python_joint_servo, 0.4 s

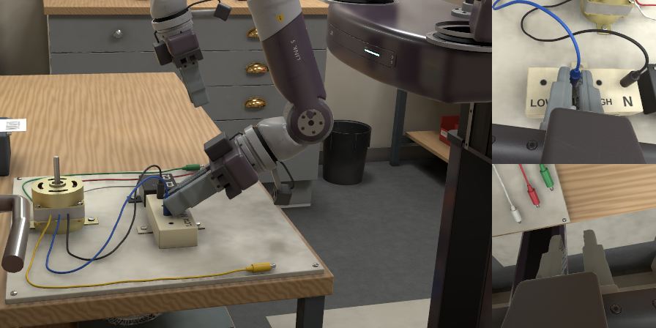R joints 6 32 29 102 -3 37 -3, 349 -225 129, -33 0 -94, 0 -100 0, 22. L joints -28 50 52 98 16 -75 6, 439 61 50, 81 -13 -57, -16 -99 0, 10. Torso joints 812. Base. Camera 606 1031 459, -25 -91 -33, -97 25 4
right.servo_j([0.101, 0.559, 0.500, 1.773, -0.054, 0.638, -0.051])
right.gripper.move(0.022)
left.servo_j([-0.484, 0.869, 0.903, 1.708, 0.280, -1.303, 0.109])
left.gripper.move(0.010)
torso.move(0.812)
base.move(0.000, 0.000, 0.000)

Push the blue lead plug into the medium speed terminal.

right.servo_j([0.100, 0.560, 0.500, 1.773, -0.055, 0.638, -0.050])
left.servo_j([-0.484, 0.869, 0.903, 1.709, 0.280, -1.302, 0.109])
left.gripper.move(0.021)
